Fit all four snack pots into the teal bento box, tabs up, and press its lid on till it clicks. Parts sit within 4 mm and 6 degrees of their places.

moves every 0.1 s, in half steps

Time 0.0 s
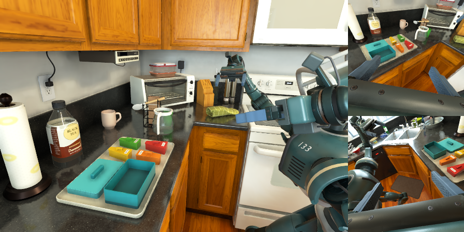C519 R567537479468543416409512541110e631572529 L549534357446541573583511555110e594570272

hold
R500496500 L500496500
R500488500e500488500 L500488500e500488500
R500476500e501476502 L500476500e497476500
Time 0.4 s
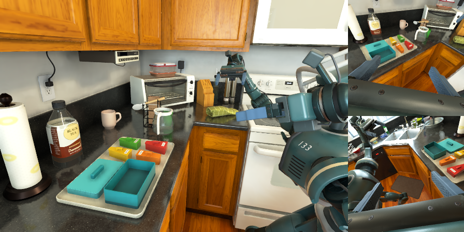C519 R567536479468543416409512541110e631571529 L549533357446541573583511555110e595569272

R500464500e501464502 L500464500e497466500
R500456500e500456500 L500456500e500456500
R500446500e496450498 L500448500e507446500
R500444500e496448498 L500444500e508442501
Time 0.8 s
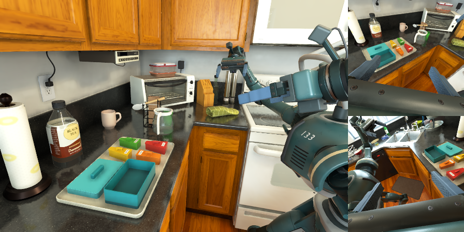C519 R567524479468543416409512541110e631562528 L549522357446541573583511555110e595559272

R500452500e499454498 L500452500e503450500
R500456500e500456500 L500454500e503454500
R500460500e500460500 L500458500e500460500
R500464500e500464500 L500464500e497464500
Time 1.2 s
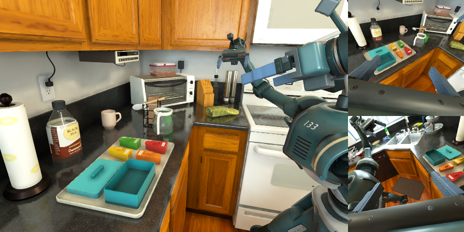C519 R567515479468543416409512541110e630552528 L549512357446541573583511555110e596549272

R500462500e501462502 L500464500e497464500
R500456500e500456500 L500456500e500456500
R500456500e500456500 L500456500e500456500
R500458500e500456500 L500456500e500456500
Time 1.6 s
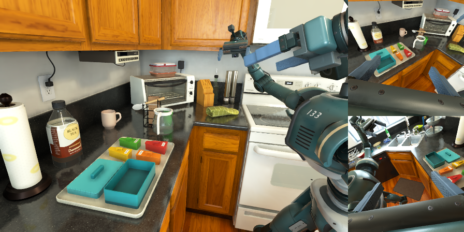C519 R567507479468543416409512541110e630543528 L549504357446541573583511555110e596540272

R500456500e500456500 L500456500e500456500
R500456500e500456500 L500456500e500456500
R500458500e503458500 L500458500e498460501
R500464500e503462500 L500464500e497464500
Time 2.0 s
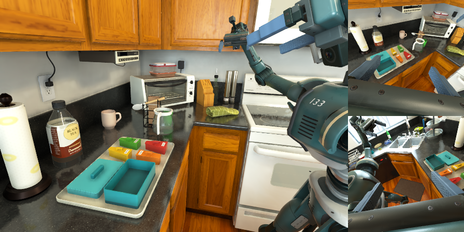C519 R567498479468543416409512541110e630533528 L549495357446541573583511555110e596530272

R500470500e505466504 L500472500e490474500
R500480500e507476502 L500480500e487484500
hold
hold
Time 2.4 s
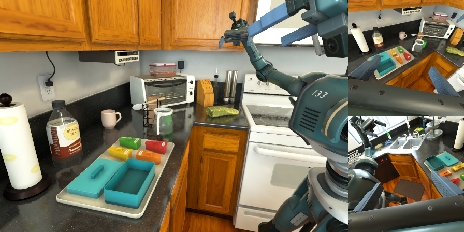C519 R567493479468543416409512541110e631528529 L549491357446541573583511555110e594527272

hold
hold
hold
B501500501
B507503504
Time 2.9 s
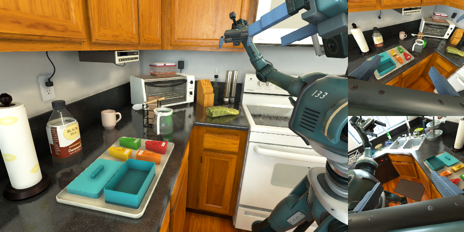C519 R566493479468543416409512541110e631528529 L549490357446541573583511555110e594527272

B518509509
B530516515
B540521521
B548525525
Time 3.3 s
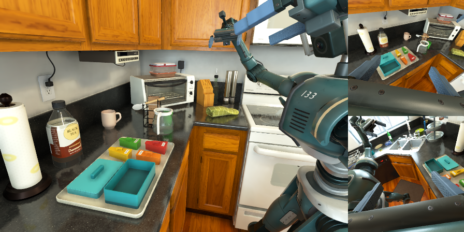C519 R550493474471543414408512537110e613528526 L538490351443541571580511558110e587527268

B553527528
B555529529
R499500498 B555529529
B551527527
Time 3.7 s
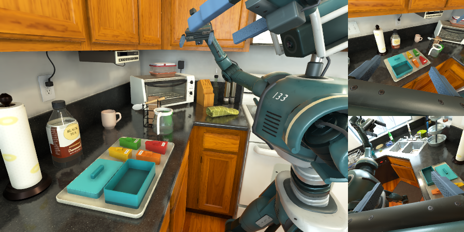C519 R517493461479543412405512529110e575528518 L516490337437541566575511565110e572527259

B545524525
B537519520
B527514515
B516508508
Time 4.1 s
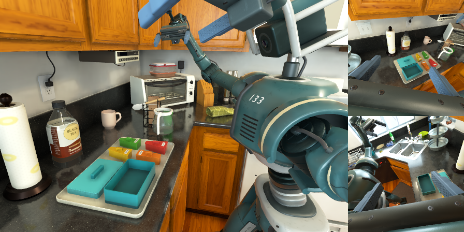C519 R494493449485543411403512523110e549528511 L500491326433541562571511570110e562527252

hold
hold
hold
hold
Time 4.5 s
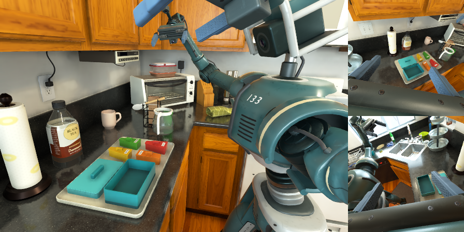C519 R494493449485543411403512522110e547528510 L500490326433541561571511570110e561527251

hold
hold
hold
R498522497502506499493
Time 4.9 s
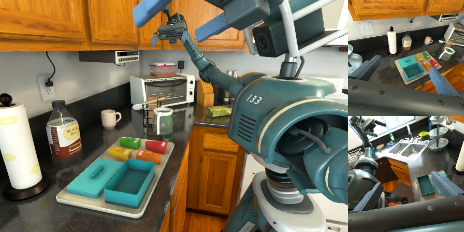C519 R494493449485543411403512522110e547528510 L500490326433541561571511570110e561527251

R492548493504514495485
R490574490508524491500
R488592487512532489486
R486600485514538485500
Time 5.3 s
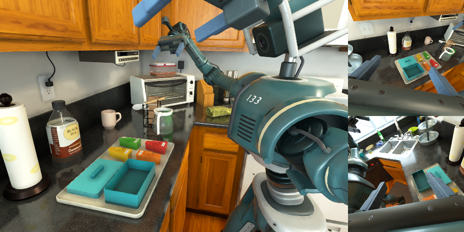C519 R491508447473549417409516539087e555533514 L500490325433541561571511570110e561526251

R486602485515542484493
R486604485515546484500
R486604485517550482492
R485604486518550481500
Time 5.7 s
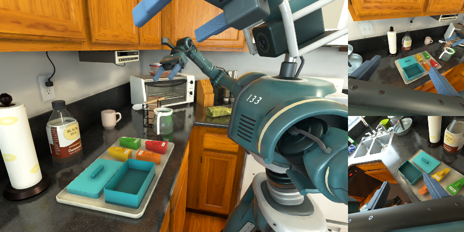C519 R489528444457560433426520565076e564536517 L500490325433541561571511570110e561526251

R485602486518552481493
R485602486517552482500e475500494
R485600486517552482493e456498488
R485598486517550482500e438500481
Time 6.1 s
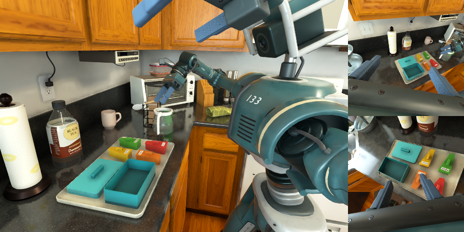C519 R486553440446576464463517592058e559536515 L500490325433541561571511570110e561526251

R485600486517548482492
R486600488515546484500
R488598487514544485493
R486596485512540486500
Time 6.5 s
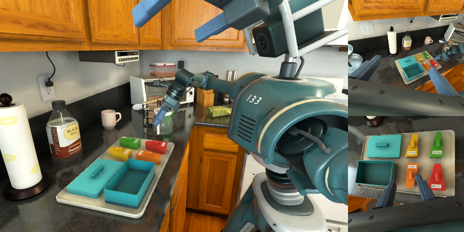C519 R483575437449585492498508600043e542540508 L500490325433541561571511570110e561526251

R485590486512534489492
R490574490508526491500
R494552492505516494500
R498528497503508498500
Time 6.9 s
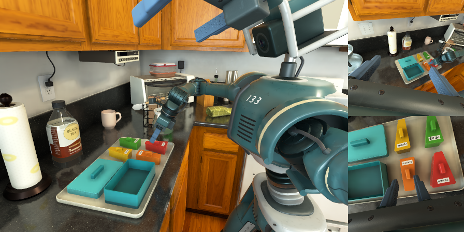C519 R480591434455589508518501598035e531546500 L500490325433541561571511570110e561526251

hold
hold
hold
hold
R494520502
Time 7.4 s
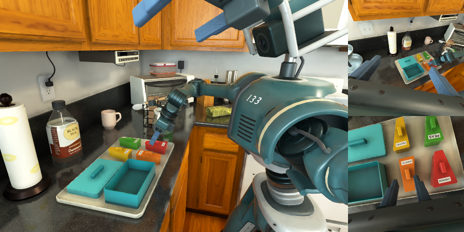C519 R480592434455589509519500598035e531546500 L500490325433541561571511570110e561526251

R488540507499500498496e505512504
R483552510499502498500e504514502
R479552508500502500494
R481544504
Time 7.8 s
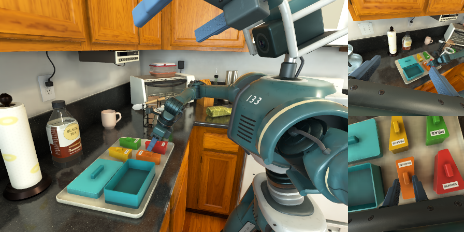C519 R477603436456589509520500598028e531550500 L500490325433541561571511570110e561526251

R487530502
R493516500
hold
hold
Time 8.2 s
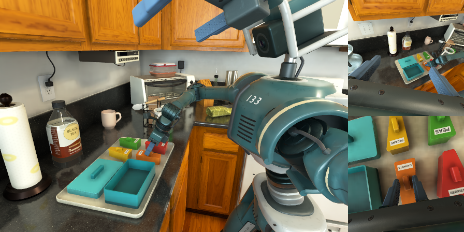C519 R475607436455589509520500598028e531552499 L500490325433541561571511570110e561526251

R500498500500500500481
hold
R501500502
hold
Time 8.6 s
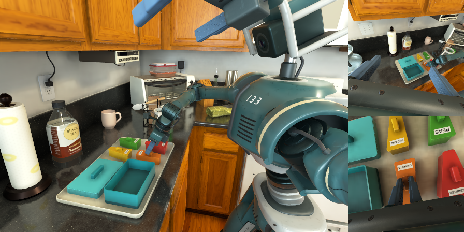C519 R475606436455589509520500598013e531552499 L500490325433541561571511570110e561526251

hold
hold
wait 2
R500478500
R500454500
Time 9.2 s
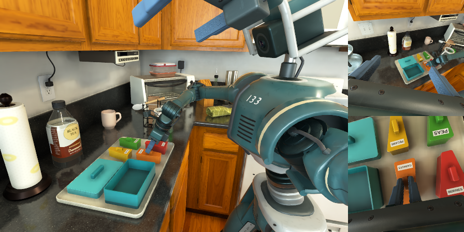C519 R475605436456589509520500598012e531551499 L500490325433541561571511570110e561526251

R499438498
R500434497
R496442485
R493458470
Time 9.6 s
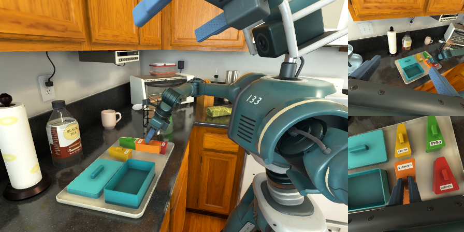C519 R475591434455589509520500598012e530546499 L500490326433541561571511570110e561526251

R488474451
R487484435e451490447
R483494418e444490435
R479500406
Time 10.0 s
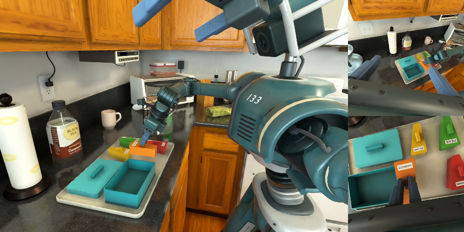C519 R471588419456589509520500598012e519543488 L500490326433541561571511570110e561526251

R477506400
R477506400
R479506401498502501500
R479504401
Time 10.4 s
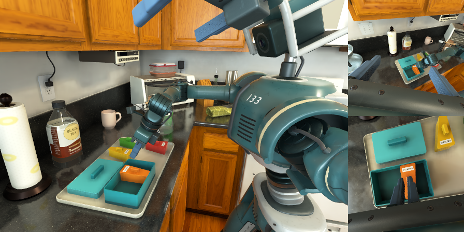C519 R466589397456589509521500598008e508544468 L500490325433541561571511570110e561526251

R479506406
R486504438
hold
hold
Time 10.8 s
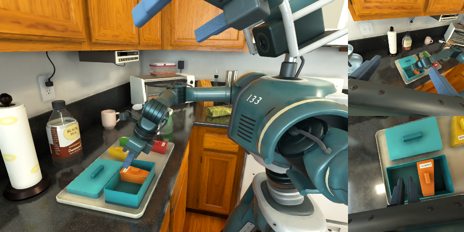C519 R464590386456589510521500598008e505545454 L500490325433541561571511570110e561526251

hold
R500500500
R500500500500500500520
R506506511
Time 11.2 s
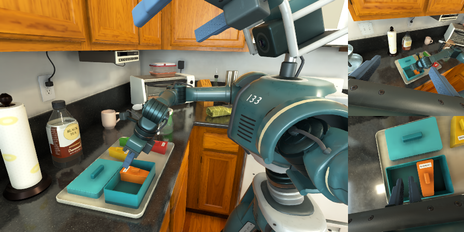C519 R464590387455589509521501598017e505545455 L500490325433541561571511570110e561526251

R516514528501502502513
R524524545
R525532554502502503500
R518538547
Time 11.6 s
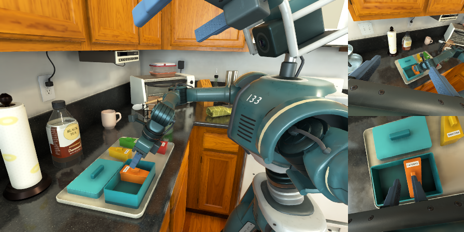C519 R468595395454588511522500598026e507547463 L500490325433541561571511570110e561527251

R505540534500502503496
R496536521
R488532511
R488522504
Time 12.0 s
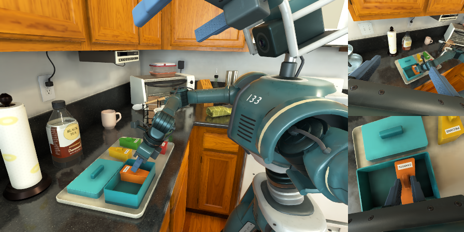C519 R468602400453588511523500597022e509551468 L500490325433541561571511570110e561527251

hold
hold
R500498500500500500487
hold
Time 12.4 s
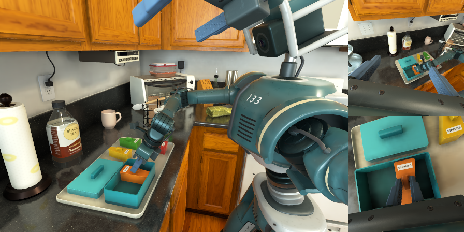C519 R467604400453588511523500597018e509552468 L500490325433541561571511570110e561526251

R500500500
hold
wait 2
R499486496
R498474491
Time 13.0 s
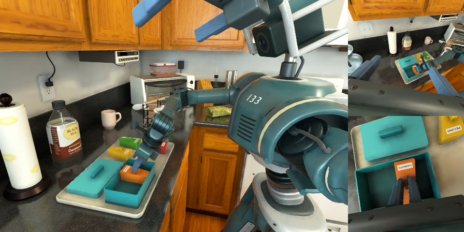C519 R467603400453588511523500597012e509551468 L500490325433541561571511570110e561526251

R496476478
R492486466
R489494458500498500500
R489498456
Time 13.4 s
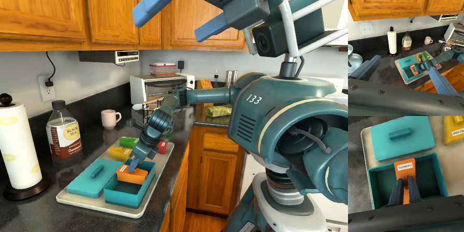C519 R466599394453588511522500597012e507550461 L500490325433541561571511570110e561526251

R490500453
R490500453
R491500454
R490500457
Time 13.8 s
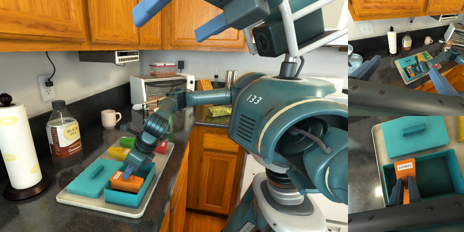C519 R463599384453588511522500598012e505550451 L500490325433541561571511570110e561526251

R492500466
R494500475
R498500487
R499500496
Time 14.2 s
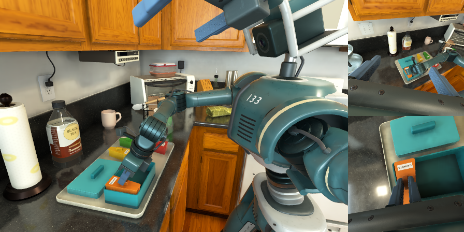C519 R462599378453588510522500598012e504550445 L500490325433541561571511570110e561526251

hold
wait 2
R499500498
R499504496500498500500
R498508494
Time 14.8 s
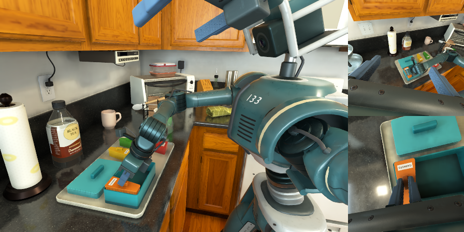C519 R462600377453588510521500598012e504550445 L500490325433541561571511570110e561526251

R499510496
R500508500
R500508500
R500510500
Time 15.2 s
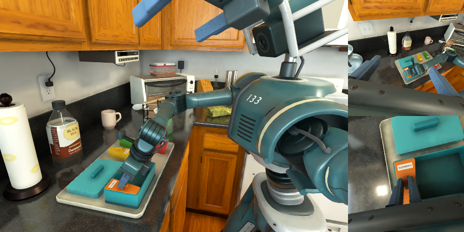C519 R462602377453588510521500598012e504551445 L500490325433541561571511570110e561526251

R500510500
R500508500
R500508500
R500508500
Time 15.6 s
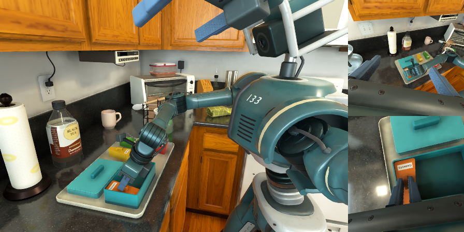C519 R462604377453588510521500598012e505552445 L500490325433541561571511570110e561526251

hold
hold
R500500500
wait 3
R500500500500500500510
R500500500500500500507
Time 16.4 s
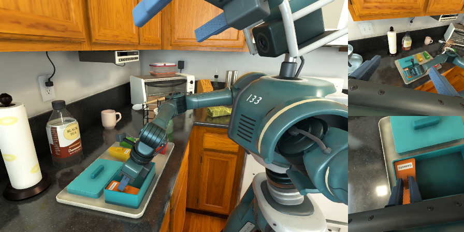C519 R462604377453588510521500598018e505552444 L500490325433541561571511570110e561526251

hold
hold
hold
hold
R501482502
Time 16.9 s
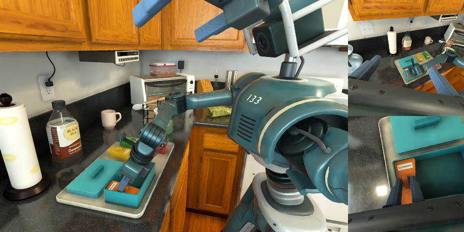C519 R462603377453588510521500598019e505552444 L500490325433541561571511570110e561526251

R502464503
R501456512
R501458524500500500516
R500466540
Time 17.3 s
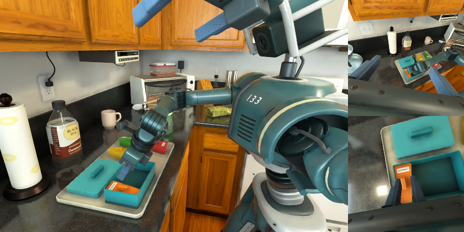C519 R462594380453588510521501598026e504548448 L500490325433541561571511570110e561526251

R496478555
R492486573501502502500
R492494586
R492500596
